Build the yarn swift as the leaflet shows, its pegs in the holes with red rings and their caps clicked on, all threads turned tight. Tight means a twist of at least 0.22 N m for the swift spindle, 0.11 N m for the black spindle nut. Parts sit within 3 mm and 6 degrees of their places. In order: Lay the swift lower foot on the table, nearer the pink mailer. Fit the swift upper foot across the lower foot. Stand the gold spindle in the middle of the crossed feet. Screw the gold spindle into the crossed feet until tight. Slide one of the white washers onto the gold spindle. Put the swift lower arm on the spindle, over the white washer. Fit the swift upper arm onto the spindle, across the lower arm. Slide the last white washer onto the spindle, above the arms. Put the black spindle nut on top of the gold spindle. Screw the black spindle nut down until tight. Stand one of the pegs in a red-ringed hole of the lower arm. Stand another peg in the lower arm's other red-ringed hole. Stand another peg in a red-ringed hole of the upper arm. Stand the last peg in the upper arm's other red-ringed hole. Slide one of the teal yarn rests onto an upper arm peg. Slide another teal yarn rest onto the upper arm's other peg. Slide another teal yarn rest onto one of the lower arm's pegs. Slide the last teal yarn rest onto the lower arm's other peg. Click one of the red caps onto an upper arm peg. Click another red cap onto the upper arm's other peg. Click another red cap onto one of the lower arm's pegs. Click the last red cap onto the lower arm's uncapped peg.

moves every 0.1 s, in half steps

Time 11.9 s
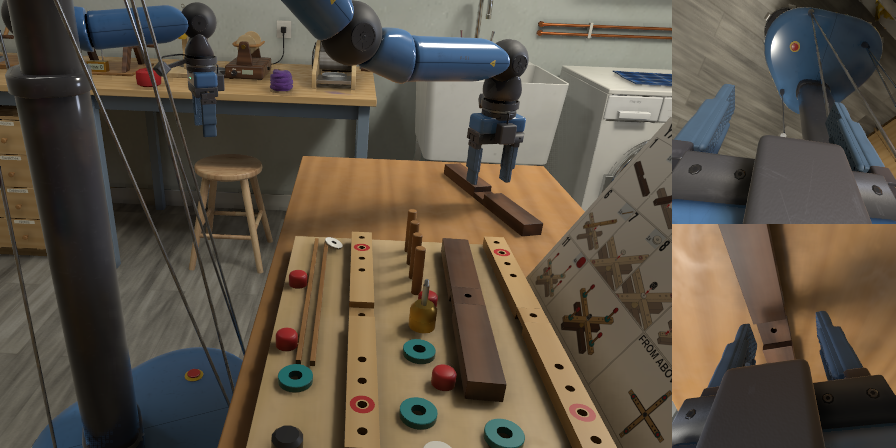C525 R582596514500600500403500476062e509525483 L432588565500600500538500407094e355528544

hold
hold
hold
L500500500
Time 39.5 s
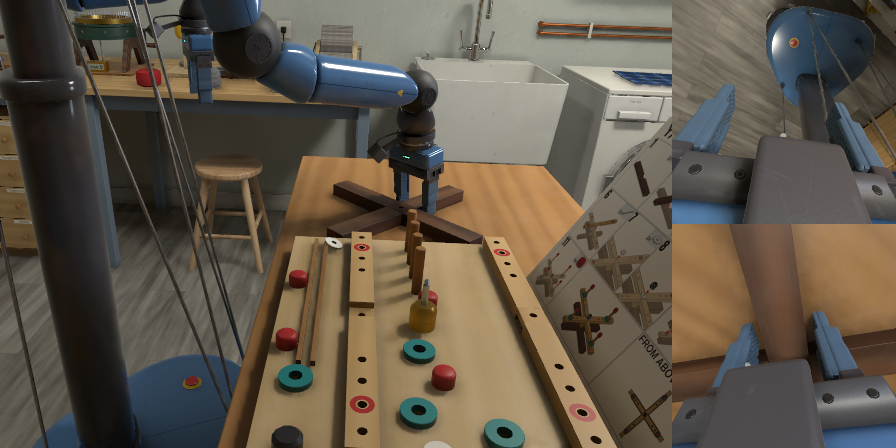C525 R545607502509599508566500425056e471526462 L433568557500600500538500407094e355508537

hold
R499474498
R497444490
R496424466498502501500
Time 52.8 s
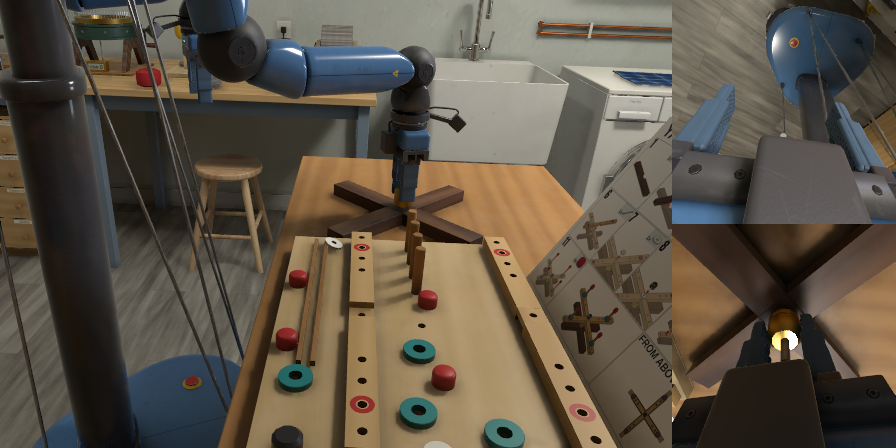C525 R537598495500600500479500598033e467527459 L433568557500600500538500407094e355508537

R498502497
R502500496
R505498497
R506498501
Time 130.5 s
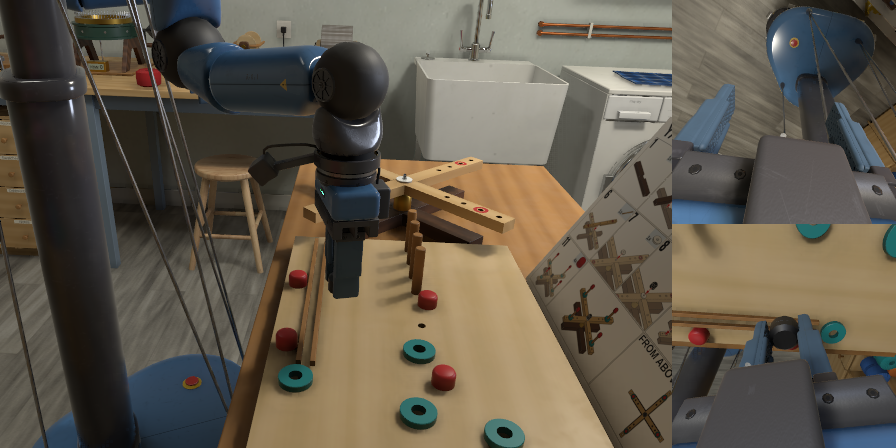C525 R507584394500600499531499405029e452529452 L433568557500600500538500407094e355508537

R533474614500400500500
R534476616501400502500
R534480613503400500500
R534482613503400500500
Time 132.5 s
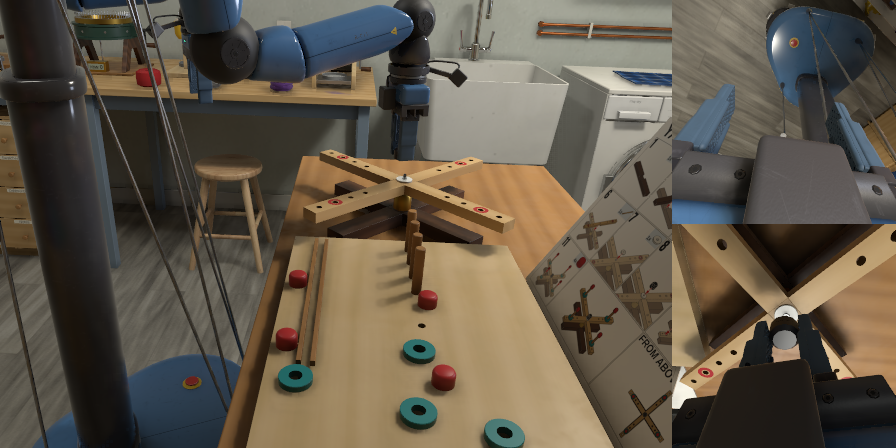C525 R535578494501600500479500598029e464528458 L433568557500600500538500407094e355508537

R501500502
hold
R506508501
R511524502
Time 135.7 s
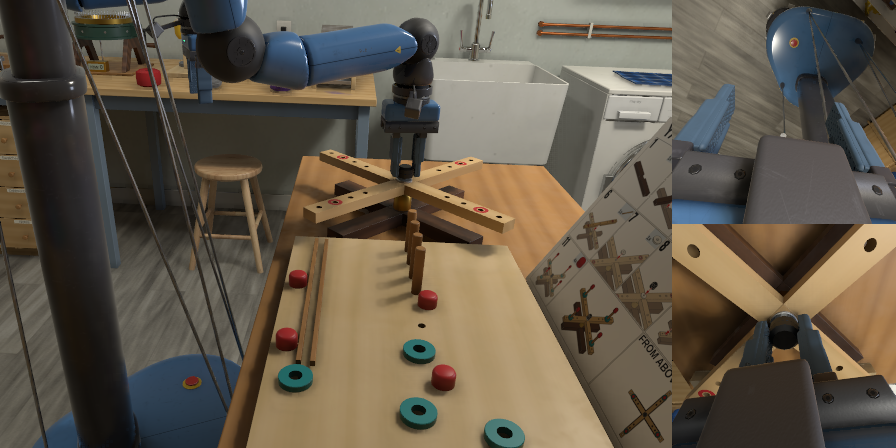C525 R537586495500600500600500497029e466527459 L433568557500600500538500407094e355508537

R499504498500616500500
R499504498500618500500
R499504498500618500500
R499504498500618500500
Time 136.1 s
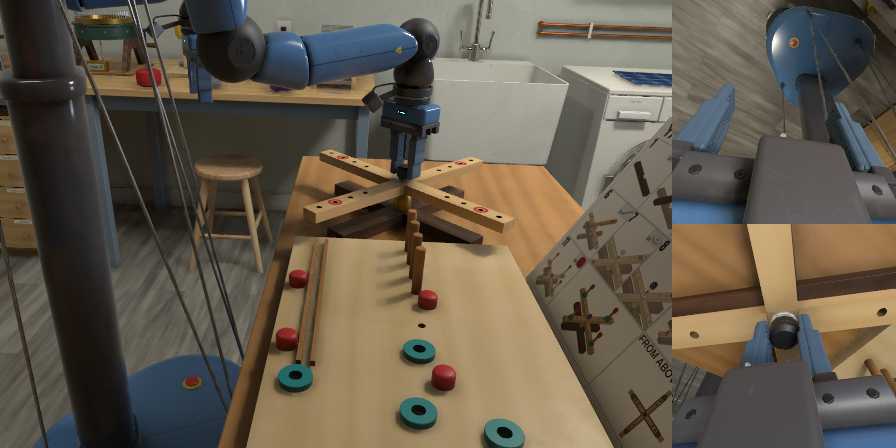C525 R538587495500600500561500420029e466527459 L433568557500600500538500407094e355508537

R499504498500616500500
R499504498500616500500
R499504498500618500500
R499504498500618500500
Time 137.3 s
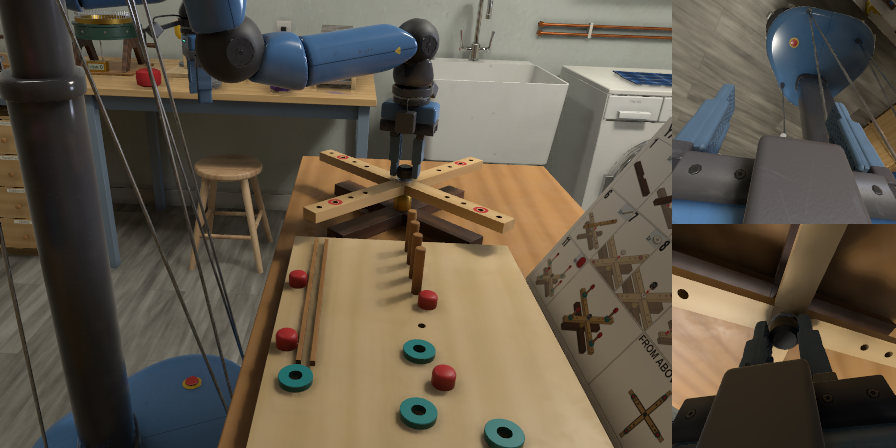C525 R537587494500600500410500544029e466527459 L432568557500600500538500407094e355508537

R500504500500608500500
R500504500500568500500
hold
hold
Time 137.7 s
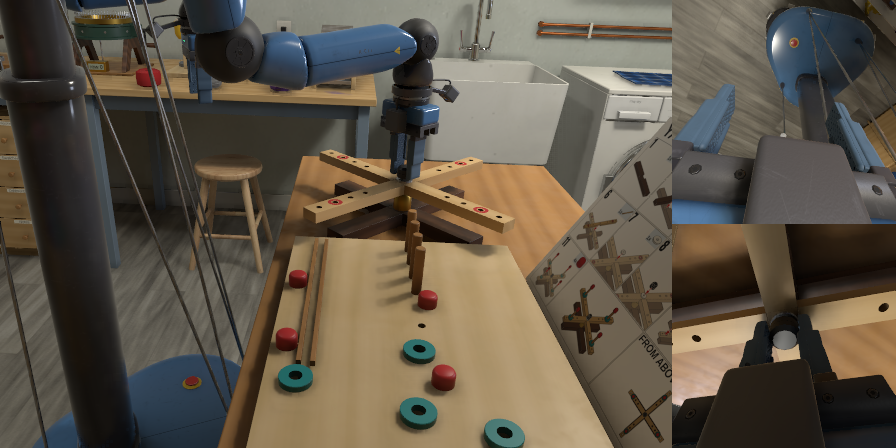C525 R537587494500600500435500576029e466528459 L432568557500600500538500407094e355508537

hold
R500504500500500500512
hold
hold
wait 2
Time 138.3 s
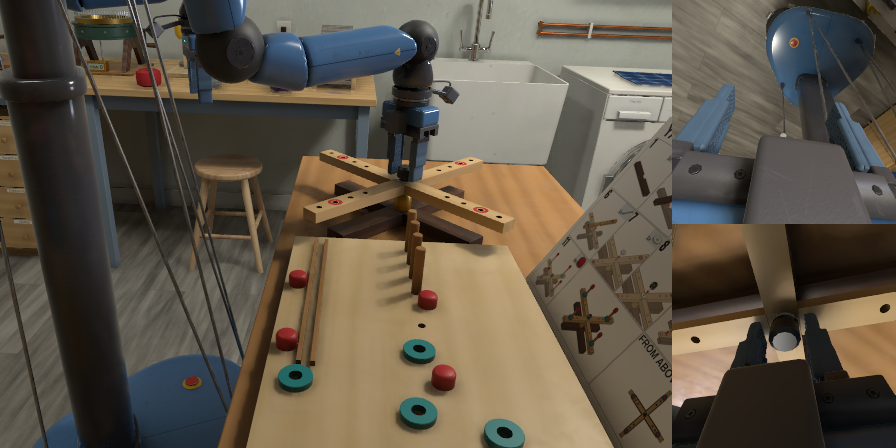C525 R537587494500600500435500576041e466528459 L433568557500600500538500407094e355508537

hold
R500498500500474500500
R500496500500426500500
R500496500500396500500
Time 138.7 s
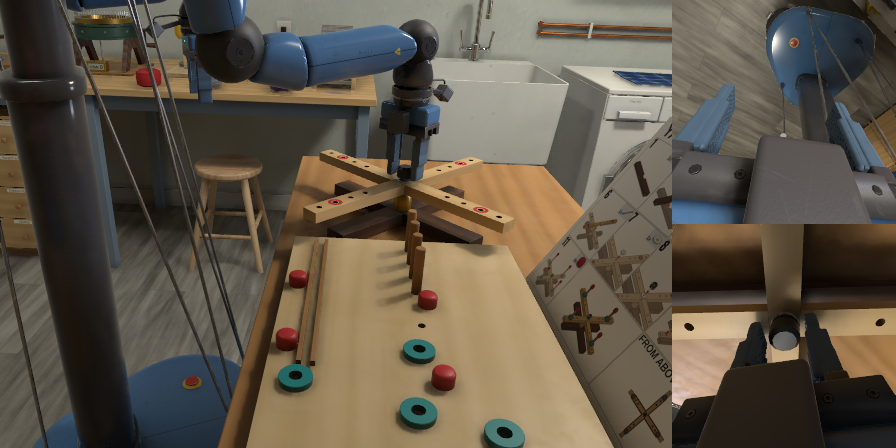C525 R537587494500600500417500556041e466528459 L433568557500600500538500407094e355508537

R500498500500386500500
R500500500500384500500
R500500500500384500500
R499500498500386500500
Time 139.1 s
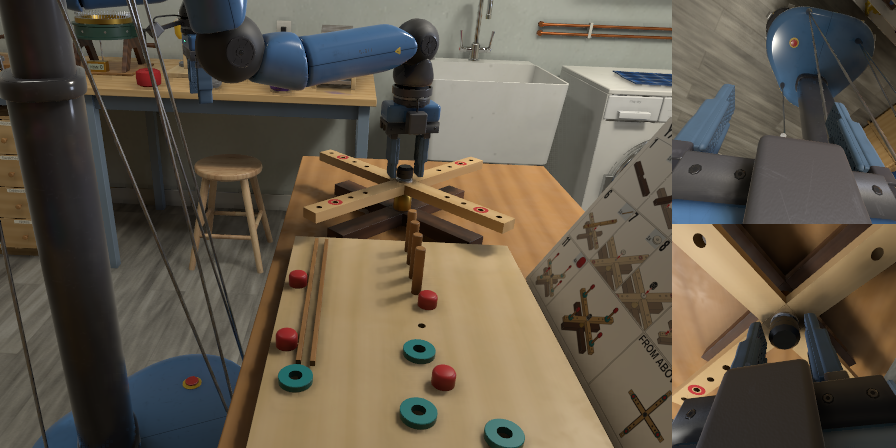C525 R537587494500600500404500472041e466528459 L433568557500600500538500407094e355508537

R500500500500384500500
R500500500500384500500
R500500500500384500500
R500500500500384500500
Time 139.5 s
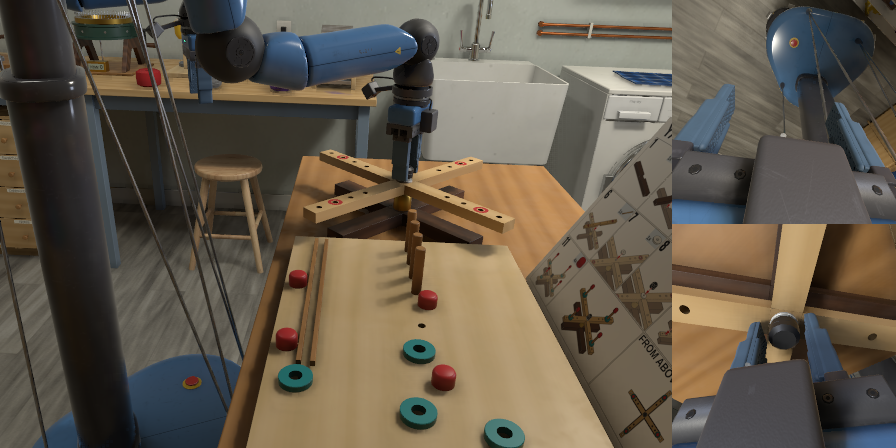C525 R537587494500600500462500408041e466528459 L433568557500600500538500407094e355508537

R500500500500384500500
R500498500499386498500
R500498500499386498500
R500500500498384501500
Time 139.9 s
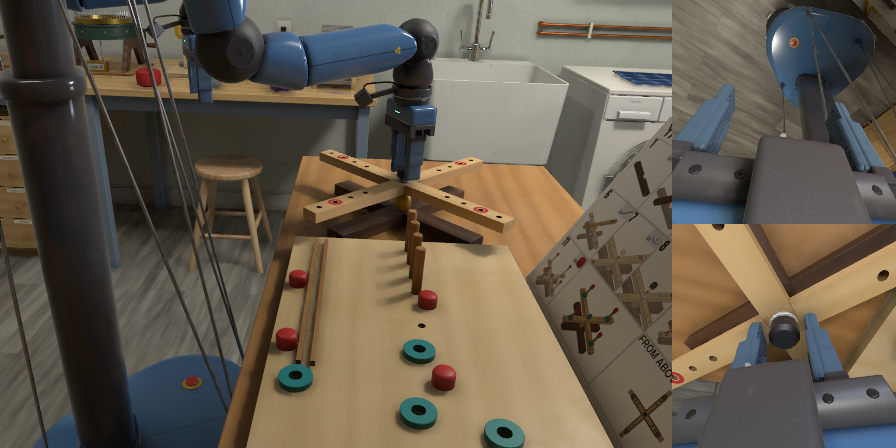C525 R537587494500600500548500412041e466528459 L433568557500600500538500407094e355508537

R500500500498384501500
R500500500500384500500
R500500500500384500500
R500500500500386500500
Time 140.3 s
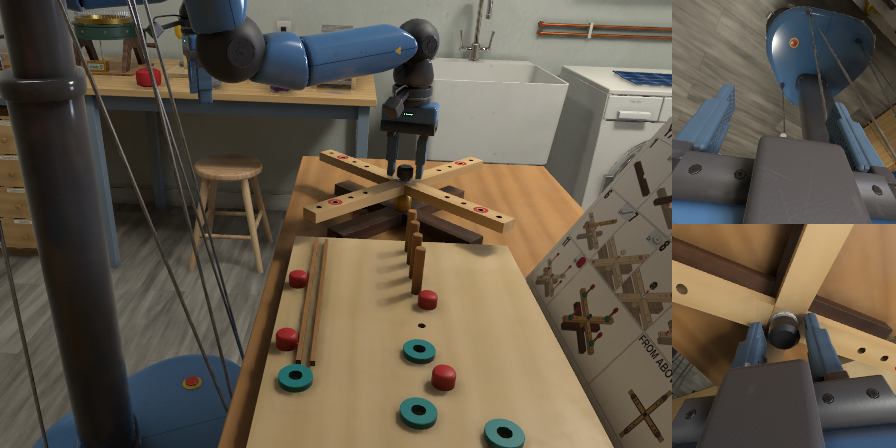C525 R538587494500600500598500482041e466527459 L433568557500600500538500407094e355508537

R500500500500384500500
R500500500500384500500
R500498500500386500500
R500498500500384500500
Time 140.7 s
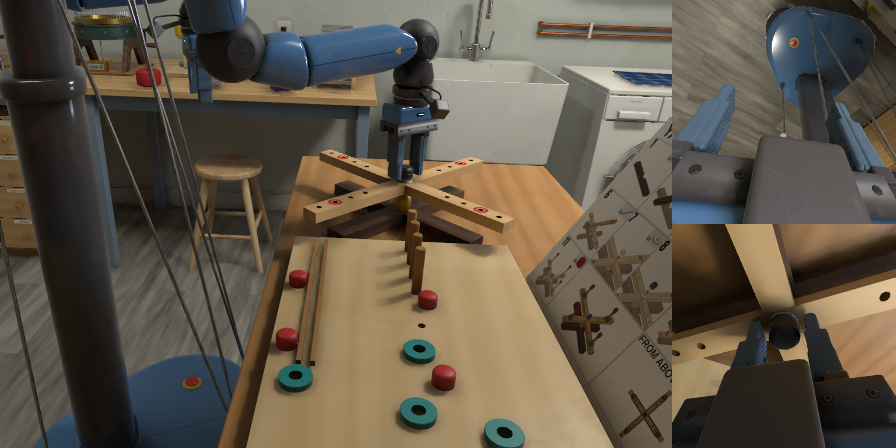C525 R538587494500600500576500565041e466527459 L433568557500600500538500407094e355508537

R500500500500384500500
R499500498500386500500
R499500498500384500500
R500500500500410500460
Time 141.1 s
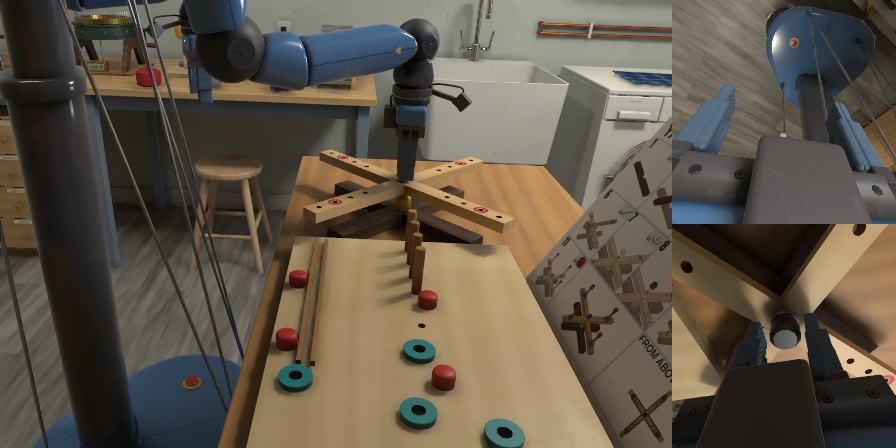C525 R537587494500600500497500600041e466528459 L433568557500600500538500407094e355508537

R500500500500458500500
hold
hold
hold
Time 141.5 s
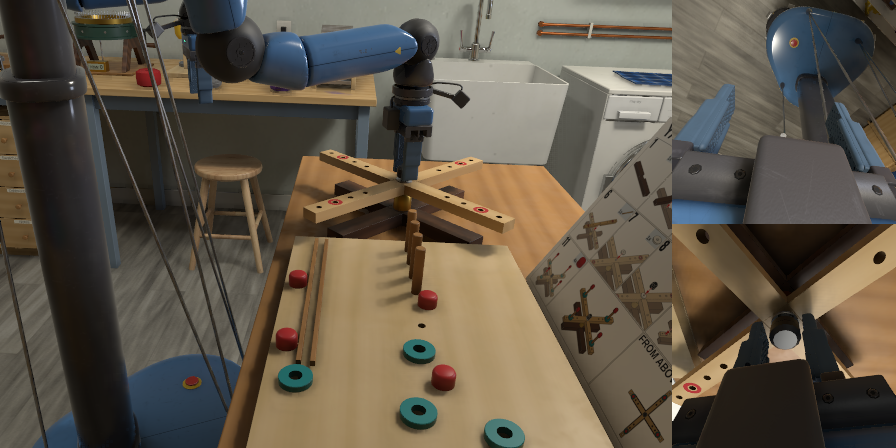C525 R537587494500600500479500598036e466527459 L433568557500600500538500407094e355508537

hold
hold
hold
R500500500500526500500
R500502500500574500500
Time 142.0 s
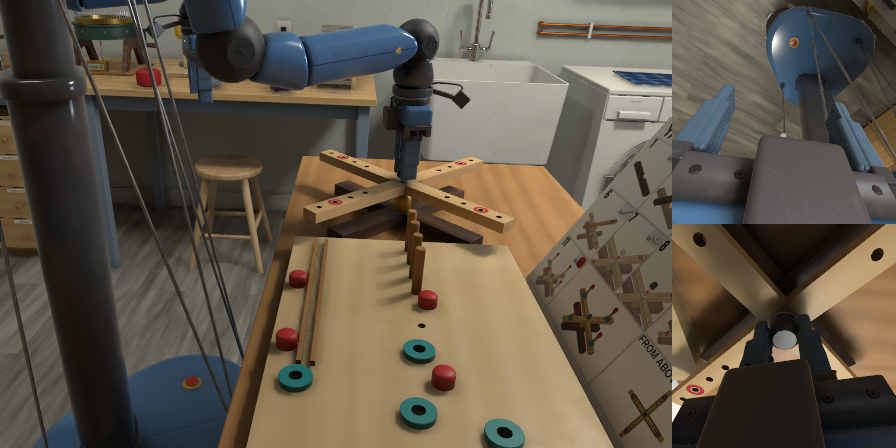C525 R537587494500600500487500599028e466527459 L433568557500600500538500407094e355508537

R500502500500606500500
R500504500500614500500
R500504500500616500500
R500504500500616500500
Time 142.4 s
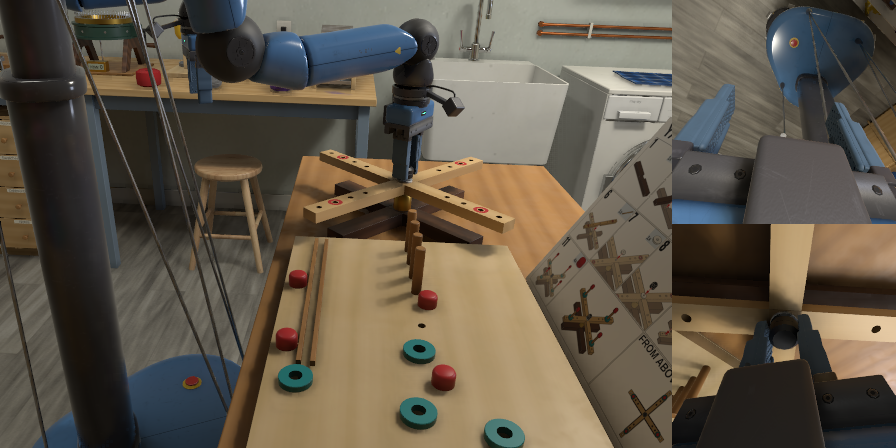C525 R537587494500600500566500576028e466527459 L432568557500600500538500407094e355507537

R500504500500616500500
R500504500500616500500
R500504500500616500500
R500504500500616500500
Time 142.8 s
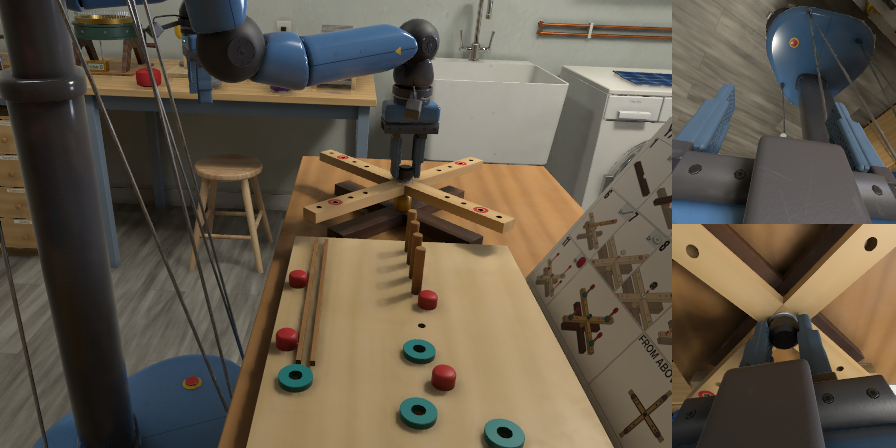C525 R537587494500600500600500496028e466527459 L432568557500600500538500407094e355508537

R500504500500616500500
R500504500500614500500
R500504500500614500500
R500504500500616500500
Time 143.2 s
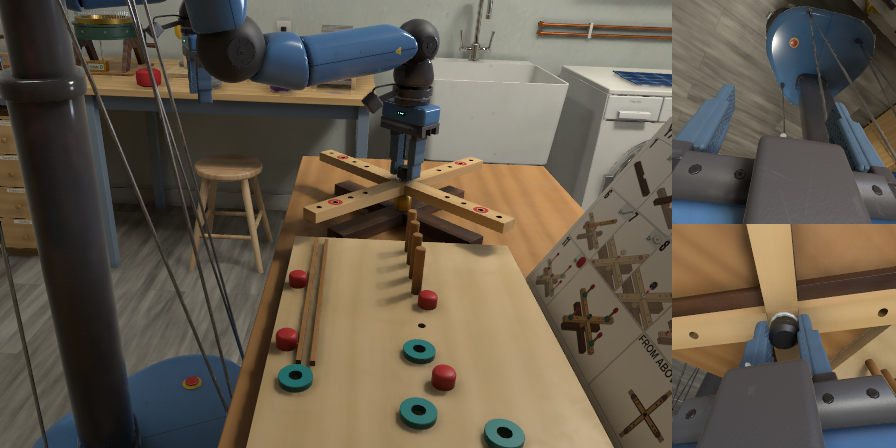C525 R537587494500600500569500428028e466527459 L432568557500600500538500407094e355508537

R500504500500616500500
R500504500500616500500
R500504500500616500500
R500504500500616500500
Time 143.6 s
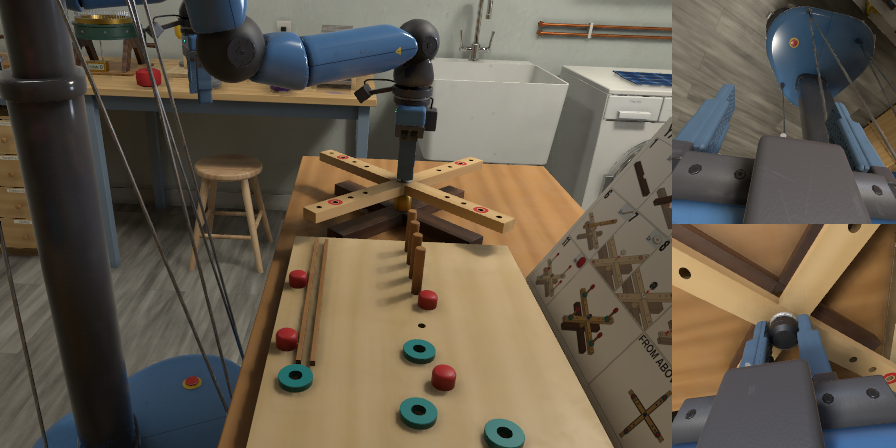C525 R537587494500600500476500403028e466527459 L432568557500600500538500407094e355508537

R500504500500616500500
R500504500500616500500
R500504500500616500500
R500504500500616500500
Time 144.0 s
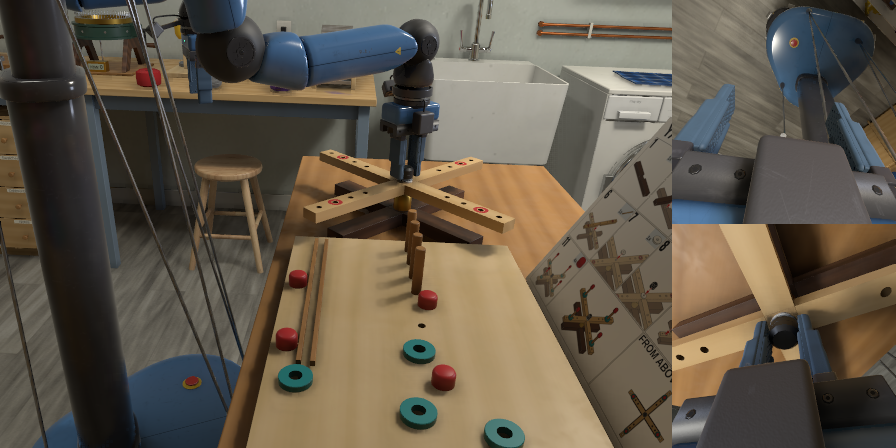C525 R537587494500600500409500458028e466527459 L432568557500600500538500407094e355508537

R500504500500616500500
R500504500500616500500
R500504500500616500500
R500504500500616500500
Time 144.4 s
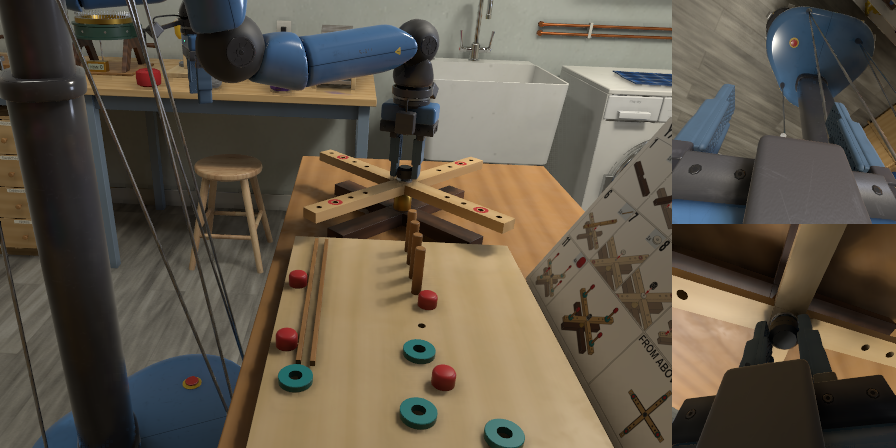C525 R537587494500600500410500544028e466527459 L432568557500600500538500407094e355508537

R500504500500588500500
R500504500500540500500
R500504500500510500500
hold
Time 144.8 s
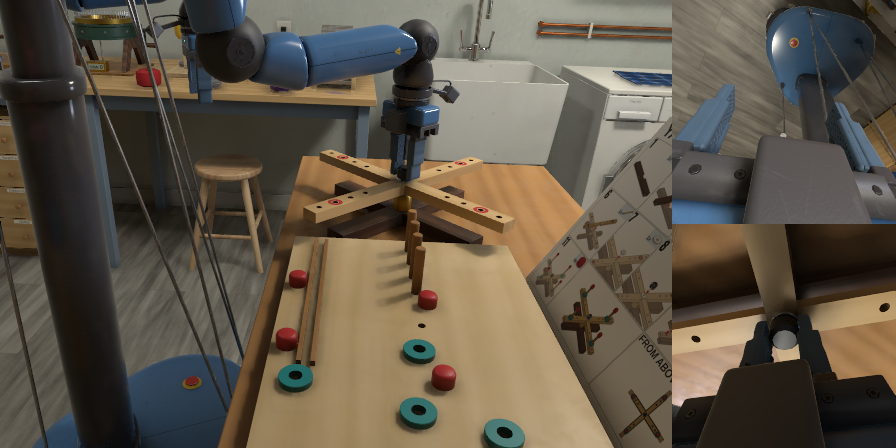C525 R537587494500600500435500576028e466527459 L432568557500600500538500407094e355508537

hold
R500504500500500500513
hold
hold
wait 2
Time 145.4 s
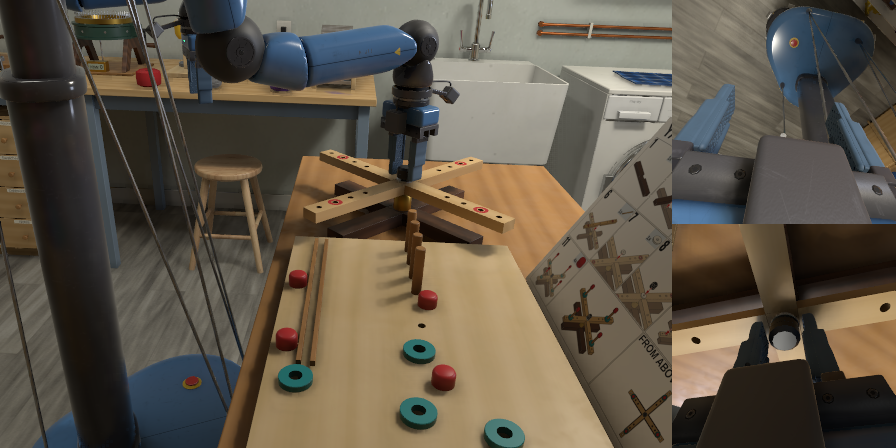C525 R537587494500600500436500577041e466528459 L433568557500600500538500407094e355508537

R500500500
R500498500500472500500
R500496500500424500500
R500496500500394500500
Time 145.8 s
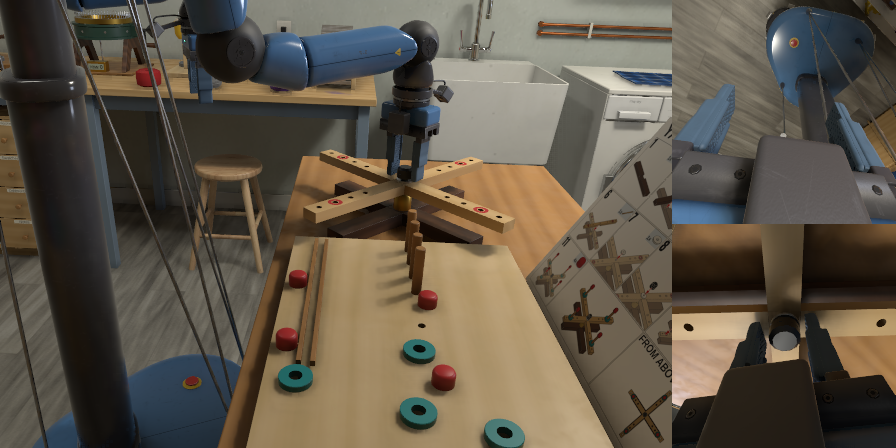C525 R537587494500600500417500556041e466528459 L433568557500600500538500407094e355508537

R500498500500386500500
R500500500500384500500
R500500500500384500500
R500500500500386500500
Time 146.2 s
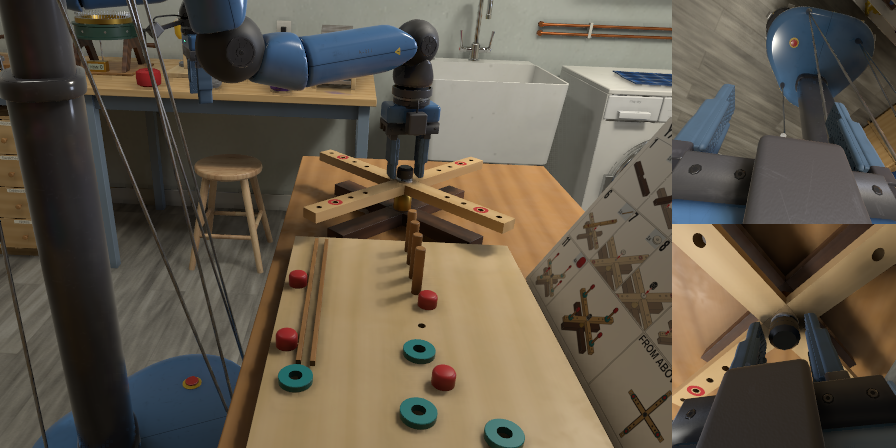C525 R537587494500600500404500471041e466528459 L433568557500600500538500407094e355508537

R500500500500386500500
R499500498500384500500
R500500500500384500500
R500500500498384501500
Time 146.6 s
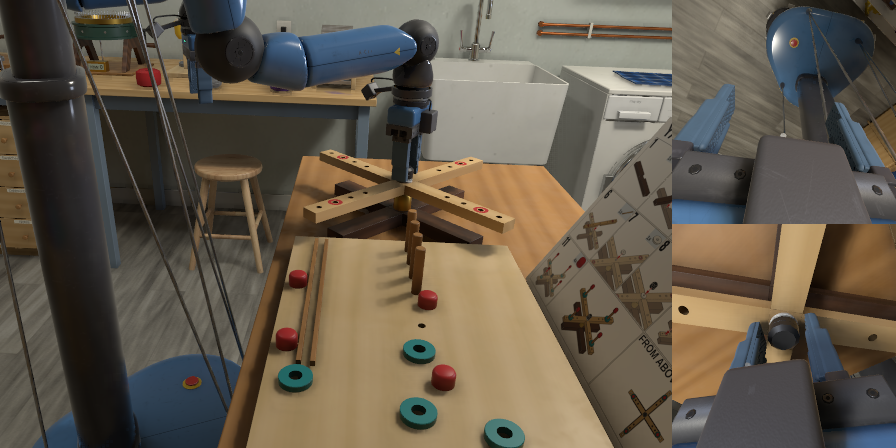C525 R537587494500600500462500408041e466528459 L433568557500600500538500407094e355508537

R500498500498384501500
R500498500500384500500
R500500500500386500500
R500500500500384500500
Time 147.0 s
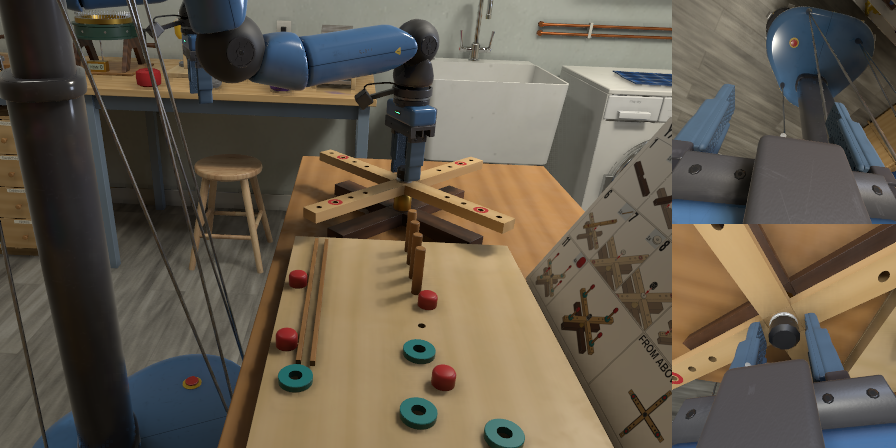C525 R537587494500600500548500412041e466528459 L433568557500600500538500407094e355508537

R500500500500384500500
R500500500500384500500
R500500500500384500500
R500500500500384500500
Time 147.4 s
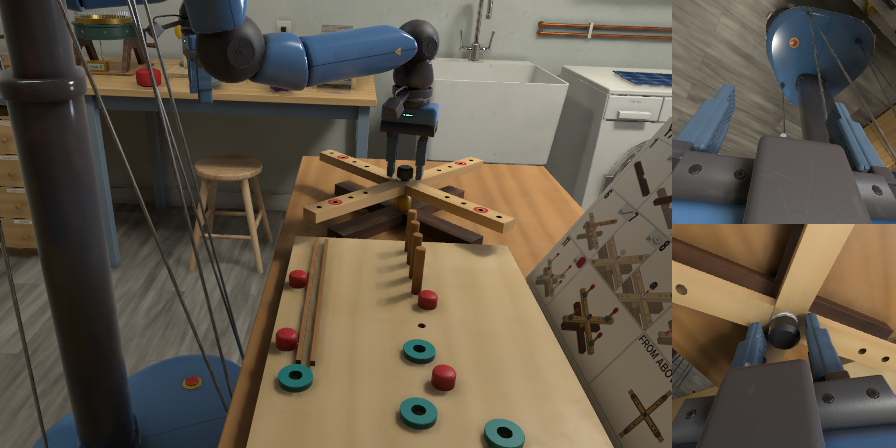C525 R537587494500600500598500482041e466527459 L433568557500600500538500407094e355508537

R500500500500384500500
R500498500500384500500
R500498500499384498500
R500500500499386498500
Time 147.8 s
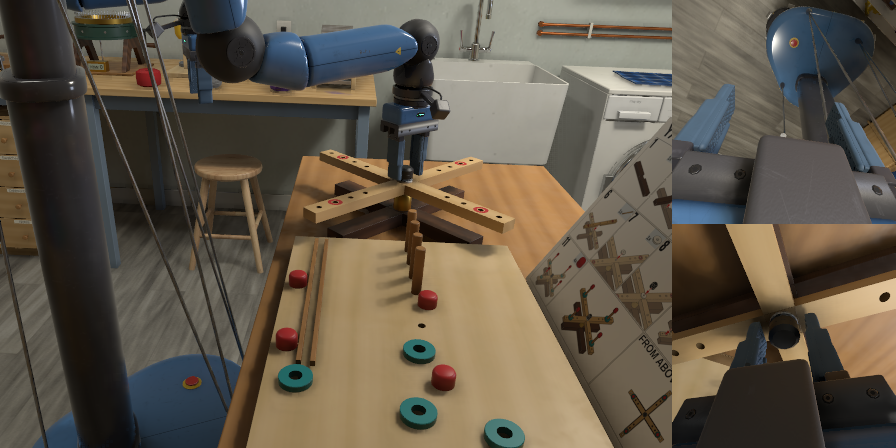C525 R538587494500600500576500565041e466528459 L433568557500600500538500407094e355508537

R497500500500386500500
R500500500500384500500
R500500500500384500500
R500500500500412500460
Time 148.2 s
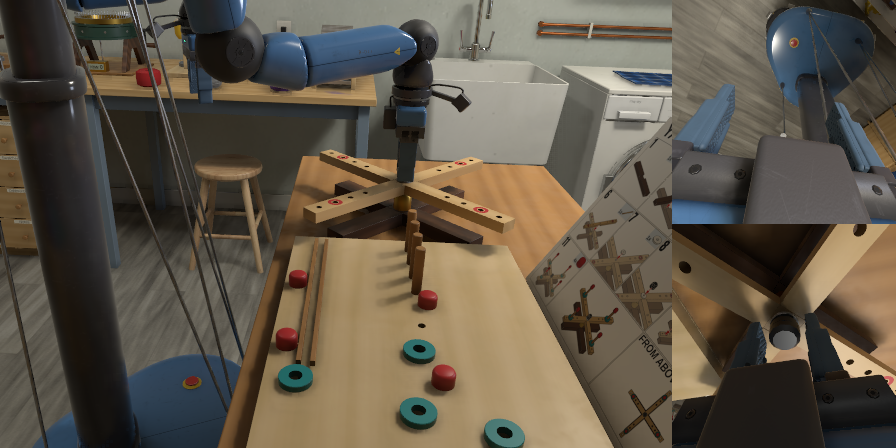C525 R537587494500600500497500600041e466528459 L433568557500600500538500407094e355508537

R500500500500458500500
hold
hold
hold
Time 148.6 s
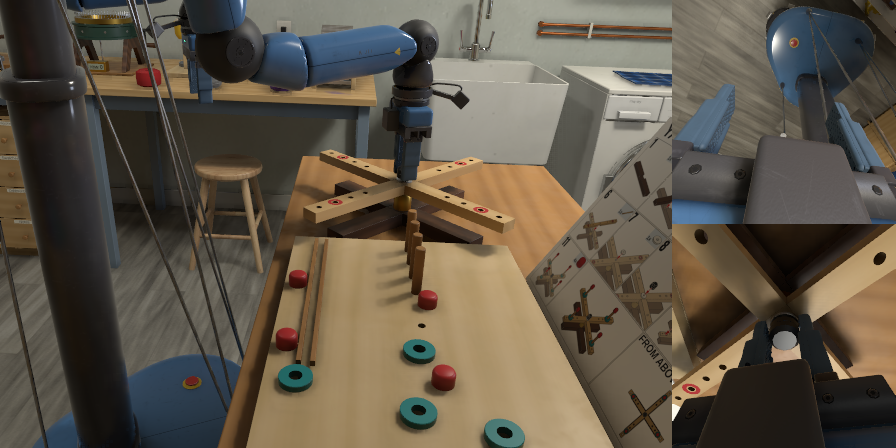C525 R537587494500600500478500598029e466528459 L433568557500600500538500407094e355508537

hold
R500500500500528500500
R500500500500574500500
R500502500500604500500
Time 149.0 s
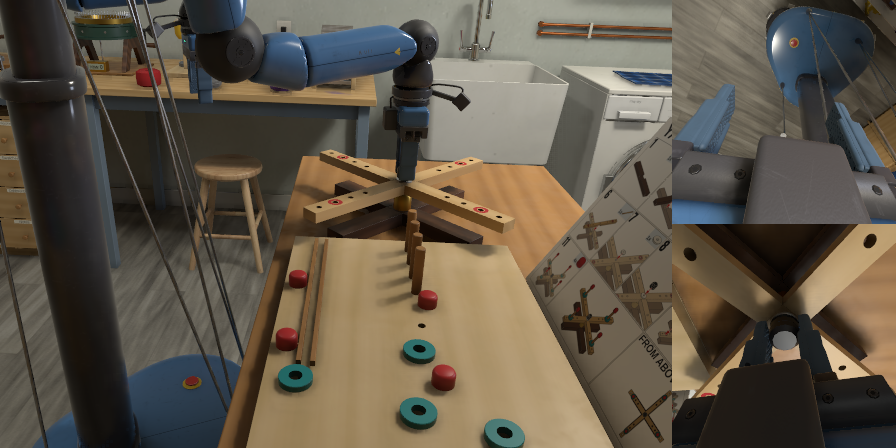C525 R537587494500600500495500600029e466528459 L433568557500600500538500407094e355508537

R500502500500614500500
R500504500500616500500
R500504500500616500500
R500504500500616500500
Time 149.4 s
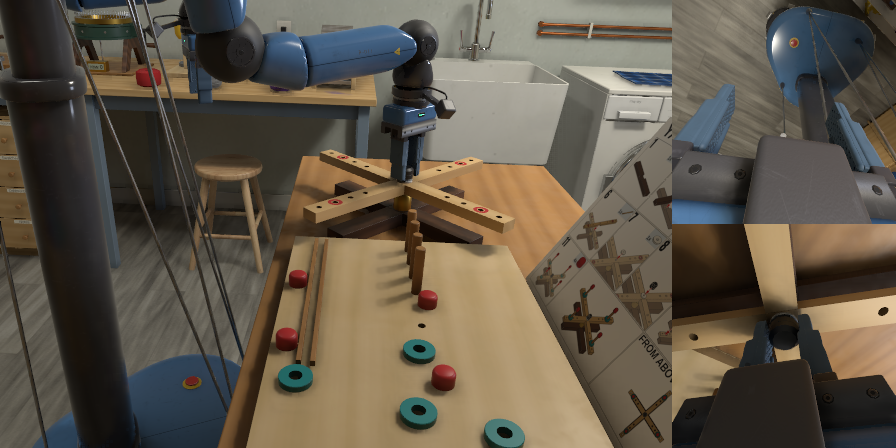C525 R537587495500600500581500559029e466527459 L432568557500600500538500407094e355507537

R500504500500616500500
R500504500500616500500
R500504500500616500500
R500504500500614500500
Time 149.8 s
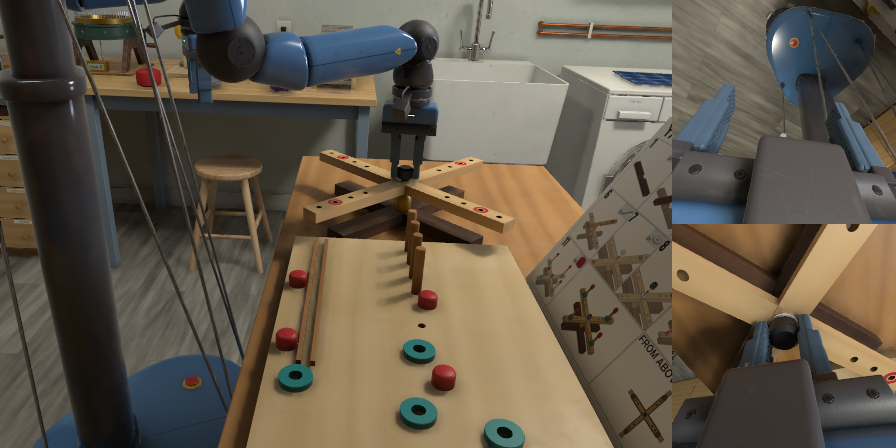C525 R537587495500600500597500474029e466527459 L432568557500600500538500407094e355508537

R500504500500616500500
R500504500500616500500
R500504500500616500500
R500504500500616500500
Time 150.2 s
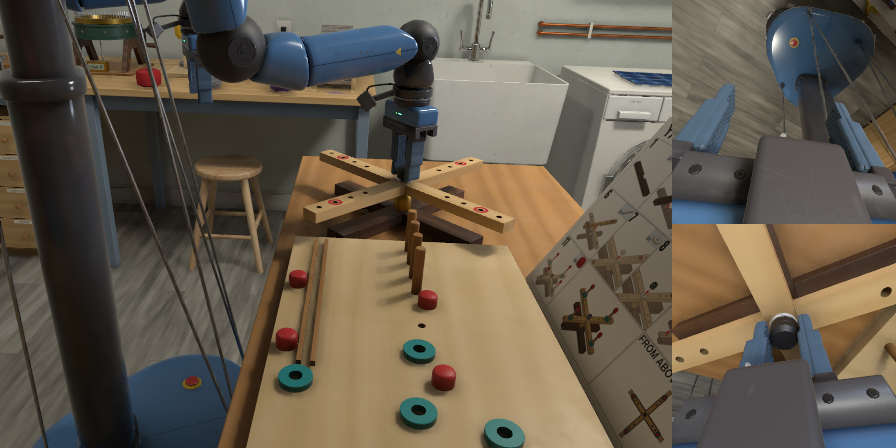C525 R538587494500600500541500409029e466527459 L432568557500600500538500407094e355508537

R500504500500616500500
R500504500500616500500
R500504500500614500500
R500504500500616500500
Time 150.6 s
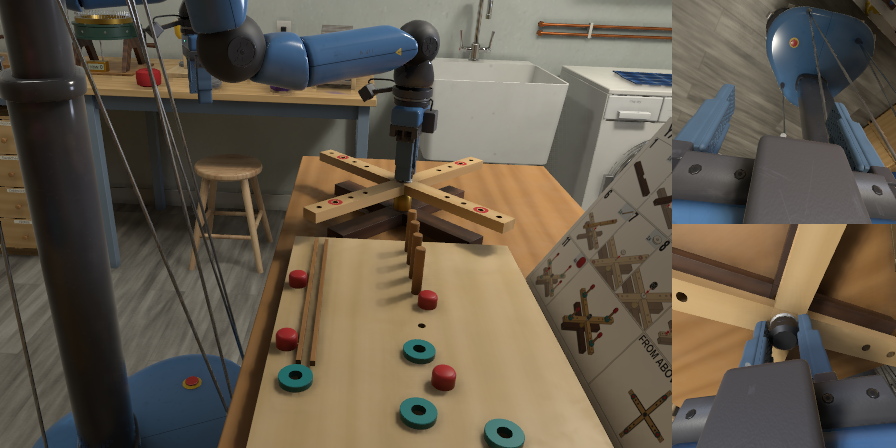C525 R538587494499600500465500406029e466527459 L432568557500600500538500407094e355508537

R500504500500616500500
R500504500500616500500
R500504500500616500500
R500504500500616500500
